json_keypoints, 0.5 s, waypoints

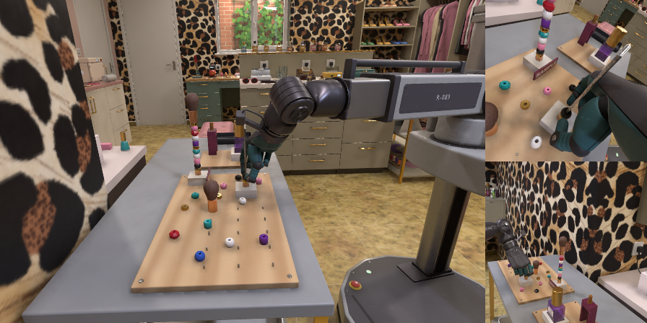R 672 0 40, 26 7 -96, 2 -100 -7, 9, tips 18 27 104, 18 68 105, 6 34 80, -8 29 71, -17 30 62. Base. Camera 808 599 316, -20 -91 -35, -98 22 -2
{"arm": {"points": [640.5, -8.5, 155.5, 671.4, 14.1, 40.9, 672.0, -14.7, 39.0], "thumb": [18.1, 27.4, 104.0], "index": [17.8, 68.3, 105.5], "middle": [6.4, 34.2, 79.8], "ring": [-8.0, 28.9, 71.1], "little": [-17.1, 30.4, 62.1]}, "base": [0.0, 0.0, 0.000]}

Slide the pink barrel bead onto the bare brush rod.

{"arm": {"points": [618.4, -14.2, 161.1, 649.8, 8.1, 46.5, 649.8, -21.2, 44.6], "thumb": [17.4, 27.5, 104.0], "index": [17.5, 67.7, 105.4], "middle": [6.1, 36.0, 86.5], "ring": [-8.9, 30.6, 76.7], "little": [-17.4, 31.5, 69.0]}}
